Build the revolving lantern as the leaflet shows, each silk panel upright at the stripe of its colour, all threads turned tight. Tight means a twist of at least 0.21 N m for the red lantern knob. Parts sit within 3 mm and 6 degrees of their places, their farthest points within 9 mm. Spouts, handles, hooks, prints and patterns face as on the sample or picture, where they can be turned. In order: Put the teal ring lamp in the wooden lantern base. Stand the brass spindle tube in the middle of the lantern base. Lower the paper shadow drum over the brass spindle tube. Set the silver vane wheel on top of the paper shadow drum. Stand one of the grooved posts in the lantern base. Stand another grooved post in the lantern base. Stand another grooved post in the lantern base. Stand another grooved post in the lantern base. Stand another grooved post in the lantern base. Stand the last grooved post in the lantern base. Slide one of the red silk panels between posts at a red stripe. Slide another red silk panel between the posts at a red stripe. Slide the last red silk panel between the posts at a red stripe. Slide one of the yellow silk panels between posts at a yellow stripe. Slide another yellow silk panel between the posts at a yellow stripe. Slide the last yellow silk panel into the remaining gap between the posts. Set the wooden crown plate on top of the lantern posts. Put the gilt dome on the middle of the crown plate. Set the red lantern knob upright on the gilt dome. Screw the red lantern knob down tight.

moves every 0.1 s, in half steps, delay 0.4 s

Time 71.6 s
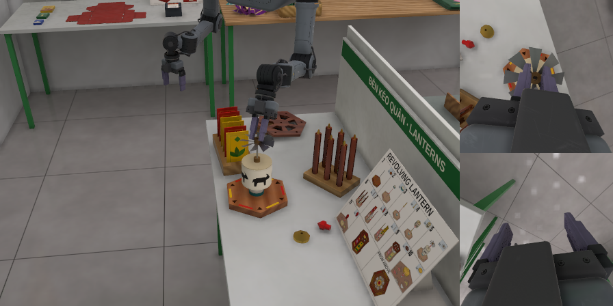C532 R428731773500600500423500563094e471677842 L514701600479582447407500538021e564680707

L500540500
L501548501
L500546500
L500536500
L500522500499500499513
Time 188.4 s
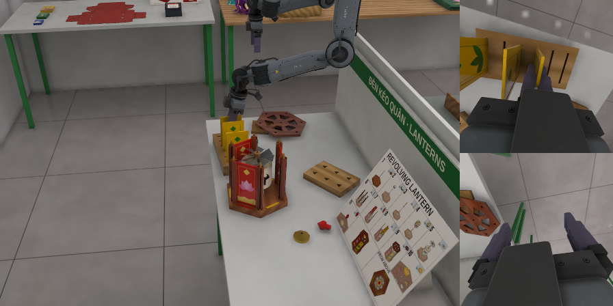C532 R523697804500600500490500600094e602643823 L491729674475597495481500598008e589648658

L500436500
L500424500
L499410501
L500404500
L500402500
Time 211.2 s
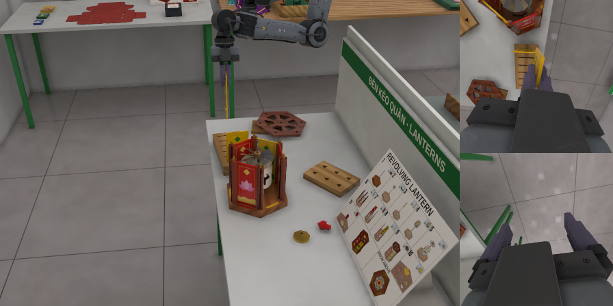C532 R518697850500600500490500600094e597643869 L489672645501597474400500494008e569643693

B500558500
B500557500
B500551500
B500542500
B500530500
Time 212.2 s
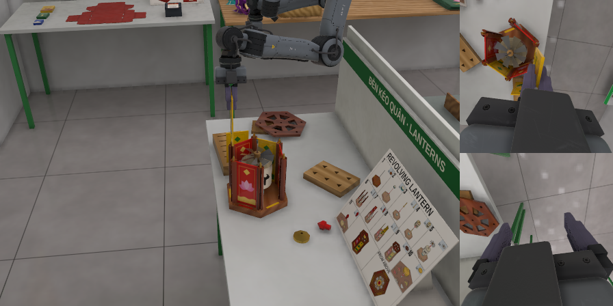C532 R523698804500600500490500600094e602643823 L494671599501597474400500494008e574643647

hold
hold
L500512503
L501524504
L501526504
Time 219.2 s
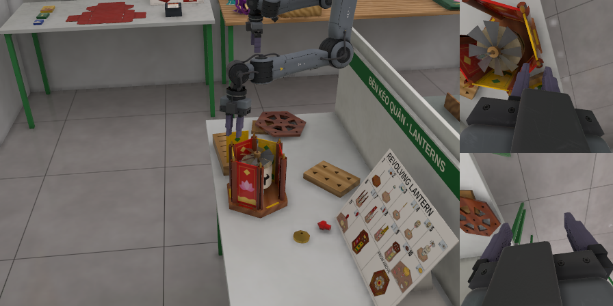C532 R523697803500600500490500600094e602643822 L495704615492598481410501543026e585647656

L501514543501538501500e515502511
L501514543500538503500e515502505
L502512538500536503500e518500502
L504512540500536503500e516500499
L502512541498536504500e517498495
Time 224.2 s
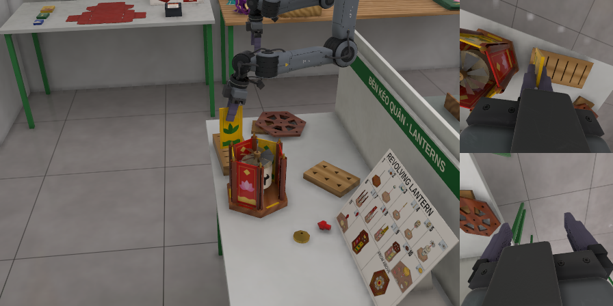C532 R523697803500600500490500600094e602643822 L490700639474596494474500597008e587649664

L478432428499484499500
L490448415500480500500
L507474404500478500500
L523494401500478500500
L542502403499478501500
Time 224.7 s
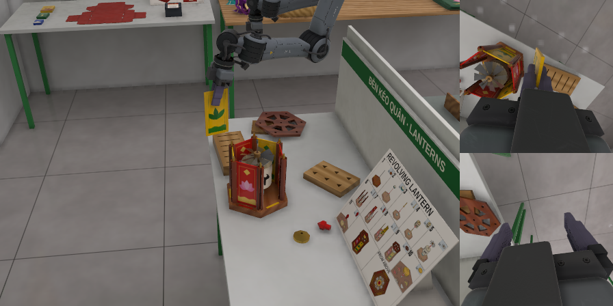C532 R523697803500600500490500600094e602643822 L478677624476597490461500592008e565645668

L551504410499478501500
L547506433500482500500
L535504455499486499500
L518502478
L507500493
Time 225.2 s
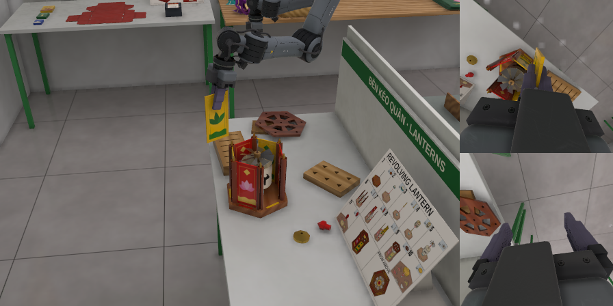C532 R523697803500600500490500600094e602643822 L482671598478597486443500582008e559641658

hold
hold
L527504497500502500500
L555508496500506500500
L581514497500510500500e506512543
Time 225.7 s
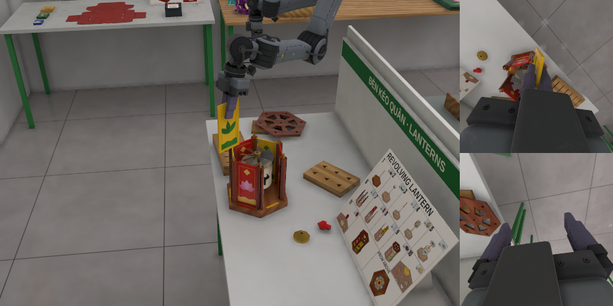C532 R523697803500600500490500600094e602643822 L490672587481597483435500576008e562641654

L594514493500510500500
L601514492500510500500
L597514493500510500500
L575512497500508500500
L551510497501506499500
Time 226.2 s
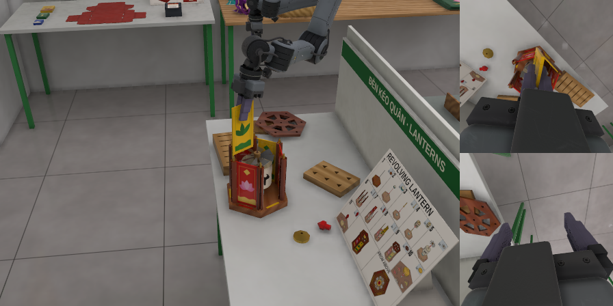C532 R523697803500600500490500600094e602643822 L504674586479597484439500579008e564643659

L527506497
hold
L500498500499500499500
hold
hold
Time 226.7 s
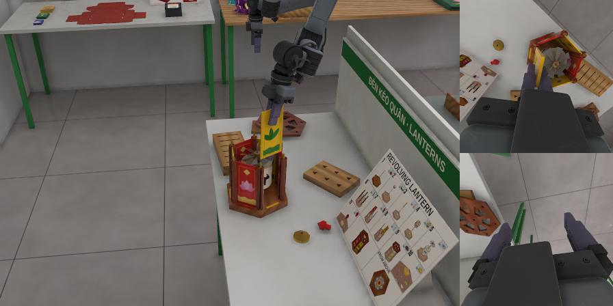C532 R523697803500600500490500600094e602643822 L524677585478597486445499583008e562644670

L499502499
L500506497
L500508497499500501500
L500510497
L500512497500500503500
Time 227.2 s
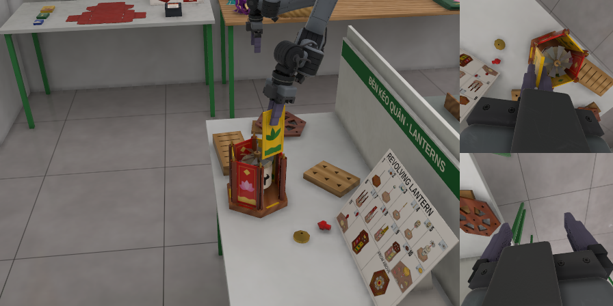C532 R523697803500600500490500600094e602643822 L525677585479597486445500583008e562644670

L500510497
L500510500
L500512500
L500512500
L500510500
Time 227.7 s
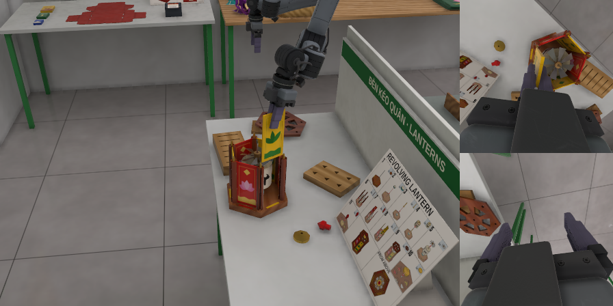C532 R523697803500600500490500600094e602643822 L525679584477596485445500583008e564645669

L500510500
L500512500
L500512500
L500510500
L499510499
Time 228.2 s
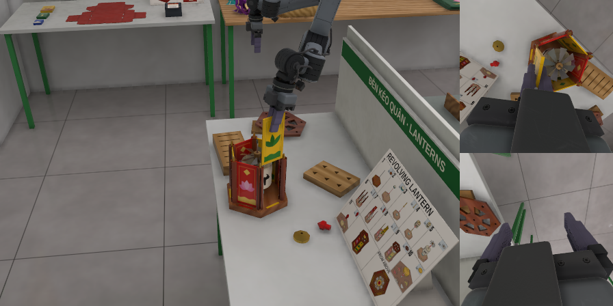C532 R523697803500600500490500600094e602643822 L525683584477596485445500583008e567646669

L500508500
hold
hold
hold
L499524499
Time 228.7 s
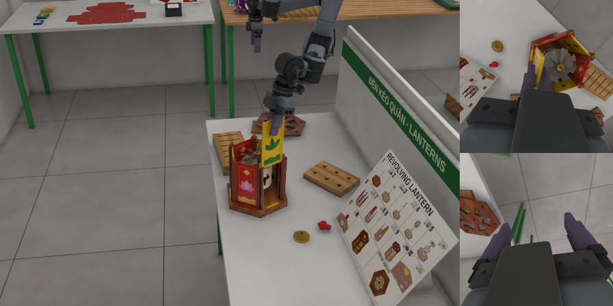C532 R523697803500600500490500600094e602643822 L524686584477596485445500583008e571647668

L499548499
L503564500
L500572500
L500576500
L500576500
L500576500
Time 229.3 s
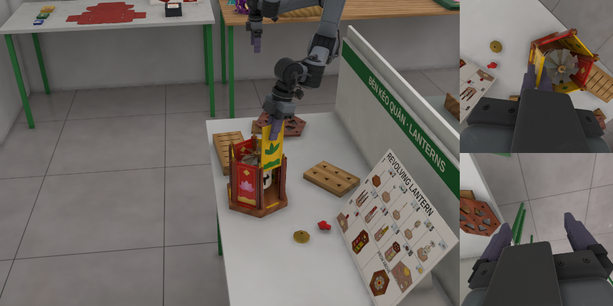C532 R523697803500600500490500600094e602643822 L524691584477596485445500583008e576648666

L500574500
L501566501
L501556501
L500540500
L500522500500500500508
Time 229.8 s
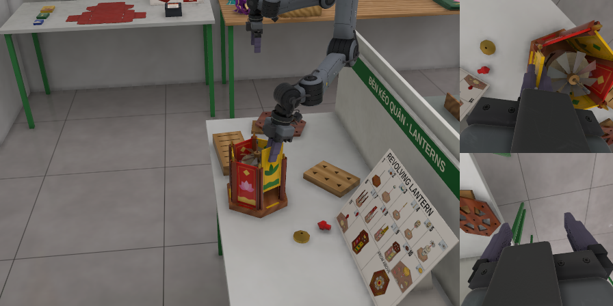C532 R523697803500600500490500600094e602643822 L524712584477596485445500583008e592648658

L500508500
L500502500
hold
hold
hold
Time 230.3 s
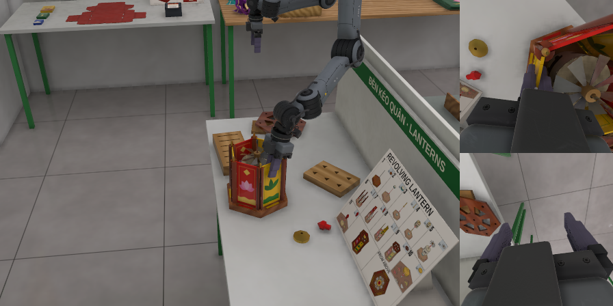C532 R523697803500600500490500600094e602643822 L525725584477596485445500583008e594647654

L500474500
L500446500
L499430499
L499424501500500500540
L494418505500502500540
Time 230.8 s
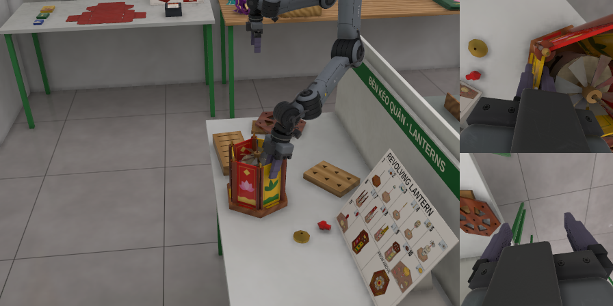C532 R523697803500600500490500600094e602643822 L525726584477596485445500583016e594647654

L488420516500504497540
L474436540500506497540
L460456563500510497540
L451480580500514494540
L448496585500516494536
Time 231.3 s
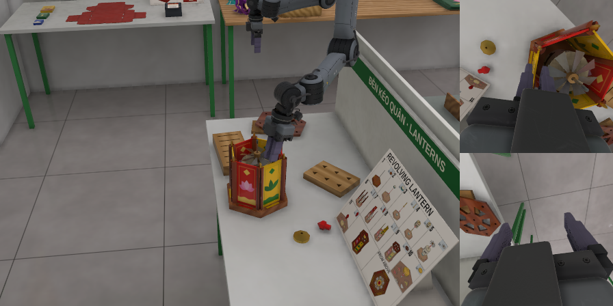C532 R523697803500600500490500600094e602643822 L524707584477596485445500584016e590648660

L452504590502516496500
L454504593500516497500
L460510593500516497500
L466520593500516497500
L471528593500516497500
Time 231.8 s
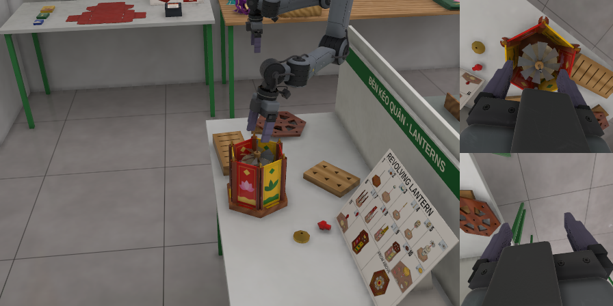C532 R523697803500600500490500600094e602643822 L513696602479597487455502589087e585649669

L477534594502516496500
L484536596502516496500
L490536596500514497500e520496471
L497536595500514497500e516496470
L497536595501516499500e507496475
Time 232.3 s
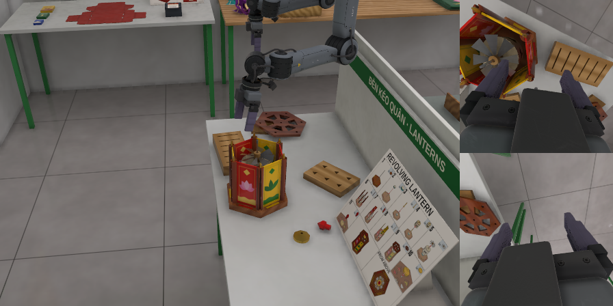C532 R523697803500600500490500600094e602643822 L503700628481598490469504595094e593649669

L504536596503516497500
L514536596502516496500
L522536593500514497500
L528534591501514499500
L532534589503516497500
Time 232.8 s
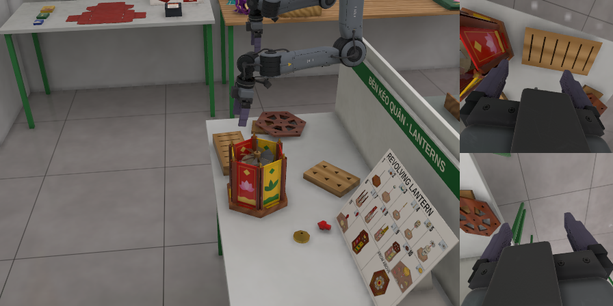C532 R523697803500600500490500600094e602643822 L500710654483598492483505598094e597649662

L535536589502516496500
L543536586500516497500
L551534580501516499500
L557534578503514497500
L557534578503514497500
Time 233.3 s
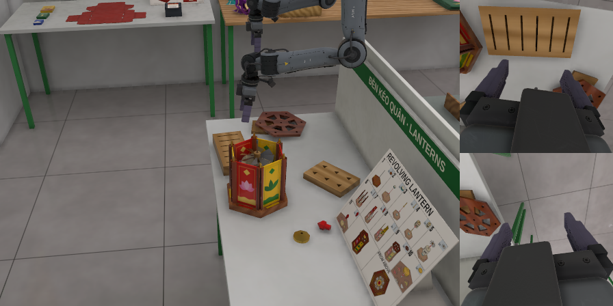C532 R523697803500600500490500600094e602643822 L507720680485599496498504600094e598647656

L560534575501516499500
L565536571500516497500
L569536567500516497500
L570534566503514497500
L573534563503514497500
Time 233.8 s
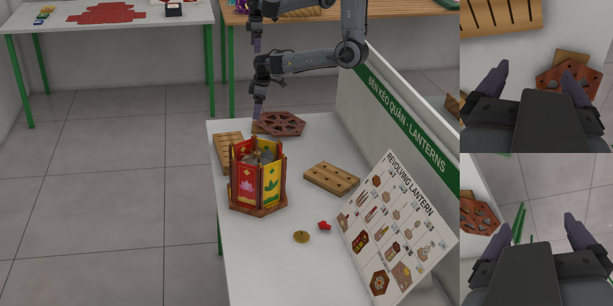C532 R523697803500600500490500600094e602643822 L521730703487599498512503599094e597647653

L571532560501514499500
L554524548501512499500
L538518530501508499500
L521510514
L507502505500502500500
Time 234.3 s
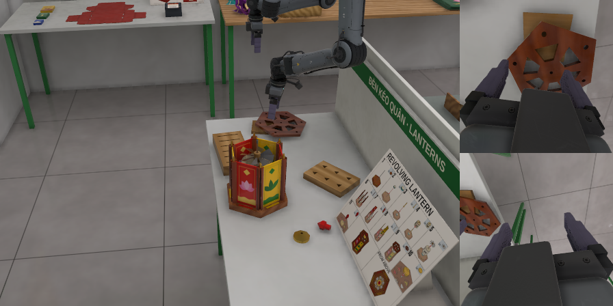C532 R523697803500600500490500600094e602643822 L541740721490599501526502596094e595647655

hold
hold
L497522500e488502508
L493542498499500499500
L490548498
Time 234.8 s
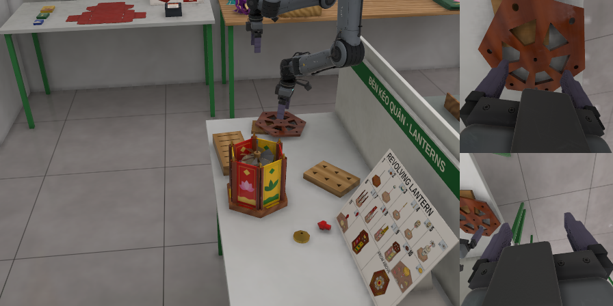C532 R523697803500600500490500600094e602643822 L550744729490599502533501594094e594648658

L494548500
L497538500
L497524500
L499512499
hold
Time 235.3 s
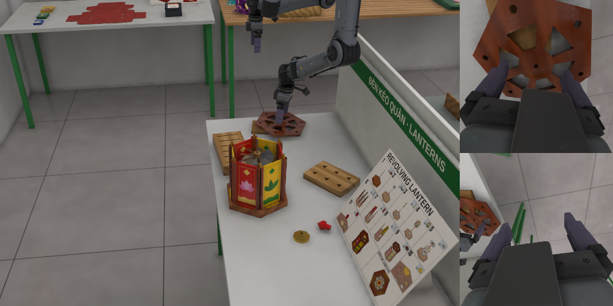C532 R523697803500600500490500600094e602643822 L548752729490600501533502594094e592649661

hold
L500498500500502500494
hold
L500500500
hold
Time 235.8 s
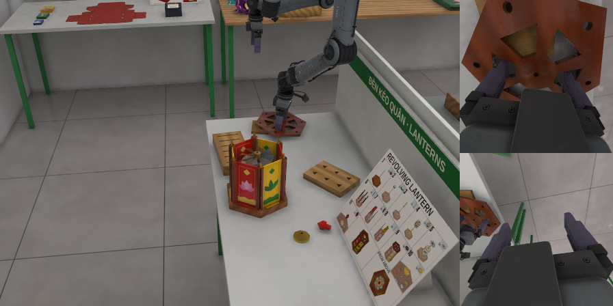C532 R523697803500600500490500600094e602643822 L548758729491600502533502594094e590649665

hold
L500500500500500500494
hold
L500500500500500500494
hold
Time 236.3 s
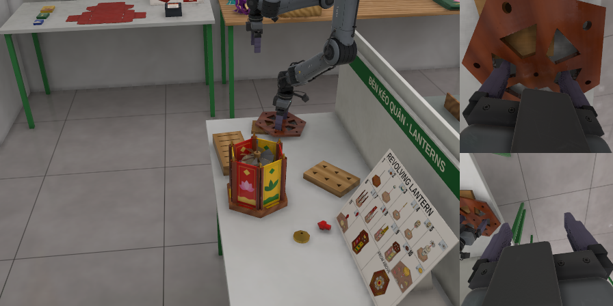C532 R523697803500600500490500600094e602643822 L548758729491600502534502594088e590649665

hold
hold
hold
L500500500500500500504
hold
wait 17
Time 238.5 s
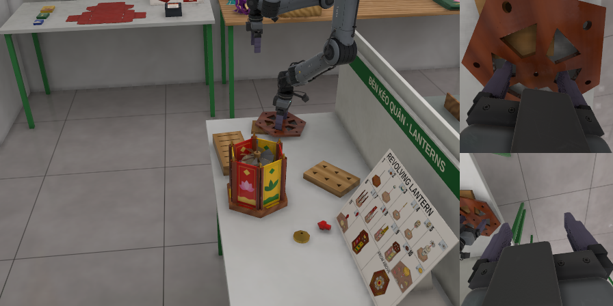C532 R523697803500600500490500600094e602643822 L548758729490600502534502594081e590649665

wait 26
L499478501
L496458498500498500500
L481452485500492500500
L463454471499486499500
L444456459499480499500
L433454450500476500500
L429454443500476500500
L429456440500474497500
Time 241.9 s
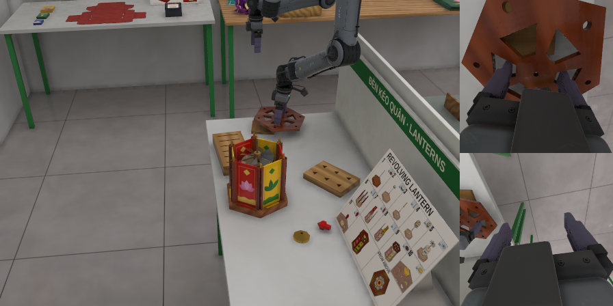C532 R523697803500600500490500600094e602643822 L545749727491600501530502595081e592649661

L434454439500474497500
L438454435499474499500
L441454432500474500500
L441454432501474499500
L447454427500474497500
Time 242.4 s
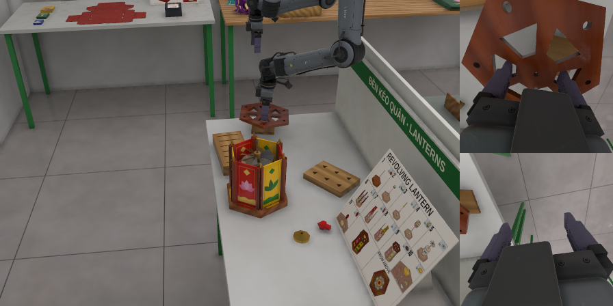C532 R523697803500600500490500600094e602643822 L528738713492600499510501600081e595648659

L451454423499474499500
L457454420500474500500
L461456419500474500500
L467454416499476499500
L473452414500476497500
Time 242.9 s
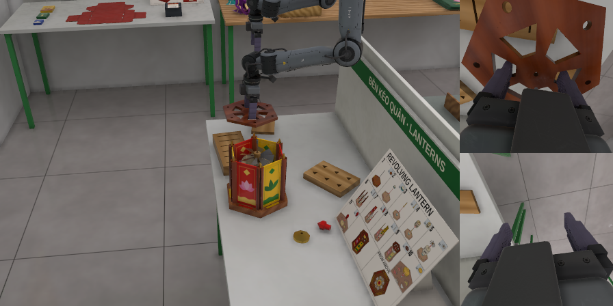C532 R523697803500600500490500600094e602643822 L511724692495600498482501598081e597649665

L479454411501474499500
L486456410500474500500
L492456408499474499500
L497460408500472497500
L505466407501472499500
